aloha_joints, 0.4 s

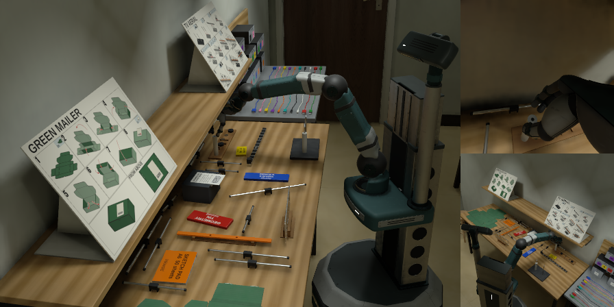R joints 32 21 83 33 37, 636 -318 119, 37 20 -91, 49 -87 1, 32, tips 15 23 125, 21 71 126, 4 71 125. Torso joints 319. Base. Camera 847 1674 1025, -12 -88 -45, -98 17 -7
[0.554, 0.360, 1.444, 0.573, 0.650, 0.34, 0.015, 0.023, 0.125, 0.021, 0.071, 0.126, 0.004, 0.071, 0.125, 0.319, 0.000, 0.000, 0.000]

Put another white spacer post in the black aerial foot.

[0.558, 0.366, 1.447, 0.567, 0.655, 0.34, 0.015, 0.023, 0.125, 0.021, 0.071, 0.126, 0.004, 0.071, 0.125, 0.319, 0.000, 0.000, 0.001]
